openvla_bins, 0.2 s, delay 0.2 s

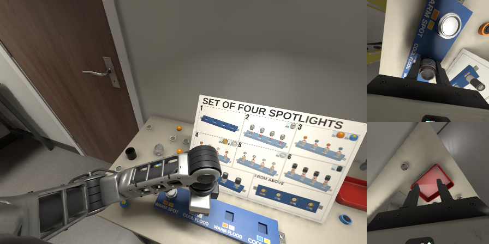R 587 152 448, 0 74 68, 67 50 -55, 44. L 43 240 442, 0 74 67, 13 -66 74, 35. Base. Camera 507, 0 -74 -67

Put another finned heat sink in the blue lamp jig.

128 128 128 128 128 128 102 128 130 130 128 129 129 63 128 128 128
